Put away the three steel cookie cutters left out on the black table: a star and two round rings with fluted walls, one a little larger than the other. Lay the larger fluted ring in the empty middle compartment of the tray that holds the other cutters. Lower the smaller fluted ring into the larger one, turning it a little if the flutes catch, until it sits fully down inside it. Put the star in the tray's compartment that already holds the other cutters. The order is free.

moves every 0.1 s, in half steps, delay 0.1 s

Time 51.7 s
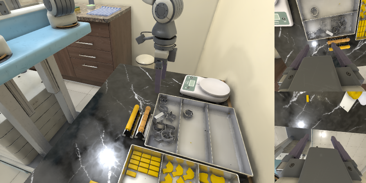C540 R423559274500600500469500405080e397449325 L520580359502600499463500407080e469482397

L457466531
hold
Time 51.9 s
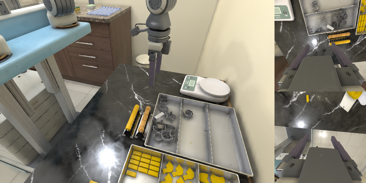C540 R423559274500600500469500405080e397449325 L515576362501600499463500407080e465476400

hold
L497498503
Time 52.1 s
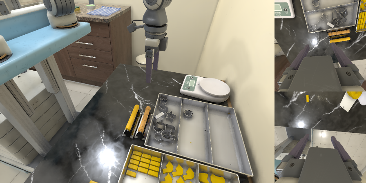C540 R423559274500600500469500405080e397449325 L514575364501600500463500407080e463473401

L499498501501500501500
hold
